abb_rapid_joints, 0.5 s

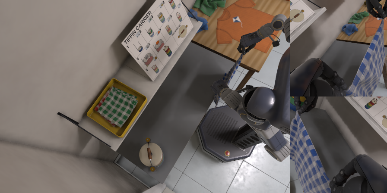R joints -31 -53 51 137 67 -69 -42, 231 -220 304, -3 8 -100, 79 62 3, 0, tips 17 41 125, 25 46 124, 8 53 125, -10 43 56, -22 42 51. L joints -4 -39 -16 143 10 -71 -18, 230 63 304, -6 -13 -99, -83 56 -2, 0, tips 14 -40 125, 24 -51 126, 6 -52 126, -10 -43 56, -22 -41 51. Torso joints 810. Base. Camera 205 588 1484, 29 -21 -93, -82 -56 -13
T_ROB_R: MoveAbsJ [-31.1,-52.9,51.3,137.1,67.3,-69.2,-41.8], vmax, fine, tool0;
T_ROB_R: g_MoveTo 0.0;
T_ROB_R: Set_thumb [16.7,40.9,124.8];
T_ROB_R: Set_index [24.9,46.5,124.5];
T_ROB_R: Set_middle [7.9,52.5,125.3];
T_ROB_R: Set_ring [-10.4,43.0,55.7];
T_ROB_R: Set_little [-22.1,42.0,50.8];
T_ROB_L: MoveAbsJ [-3.8,-38.6,-15.7,142.6,9.6,-71.1,-18.4], vmax, fine, tool0;
T_ROB_L: g_MoveTo 0.0;
T_ROB_L: Set_thumb [14.1,-39.6,125.3];
T_ROB_L: Set_index [24.3,-50.7,125.8];
T_ROB_L: Set_middle [6.0,-52.4,126.4];
T_ROB_L: Set_ring [-9.8,-42.6,56.0];
T_ROB_L: Set_little [-21.6,-41.4,50.8];
Set_torso [810.5];
Set_base [0.0,0.0,0.0];

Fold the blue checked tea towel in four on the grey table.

T_ROB_R: MoveAbsJ [-24.5,-52.4,36.9,128.0,58.9,-62.4,-51.6], vmax, fine, tool0;
T_ROB_R: Set_thumb [17.1,64.4,115.0];
T_ROB_R: Set_index [20.1,37.0,119.6];
T_ROB_R: Set_middle [5.5,41.3,119.5];
T_ROB_R: Set_ring [-10.6,43.3,55.5];
T_ROB_R: Set_little [-21.7,42.0,50.7];
T_ROB_L: MoveAbsJ [-5.9,-44.3,-12.8,131.6,11.7,-58.4,-23.2], vmax, fine, tool0;
T_ROB_L: Set_thumb [17.0,-65.5,114.6];
T_ROB_L: Set_index [20.5,-39.0,120.8];
T_ROB_L: Set_middle [4.7,-39.0,119.2];
T_ROB_L: Set_ring [-10.2,-42.2,56.1];
T_ROB_L: Set_little [-21.2,-41.4,50.7];
Set_base [0.0,-0.1,0.0];
